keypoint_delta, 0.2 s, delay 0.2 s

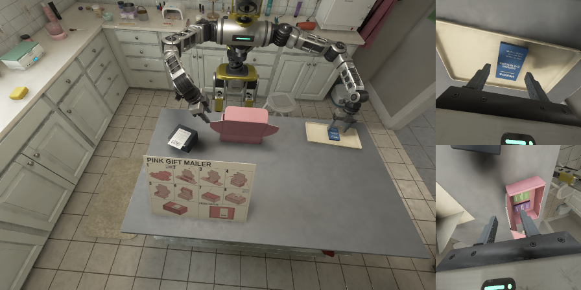R -28 623 580, 41 91 8, 8 -13 99, 48. L 713 805 663, -4 98 -20, 98 0 -21, 73. Base. Camera 1715, 2 83 56, 100 -3 0

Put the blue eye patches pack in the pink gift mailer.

R500500500 L500530500494499502507500499 B500500500
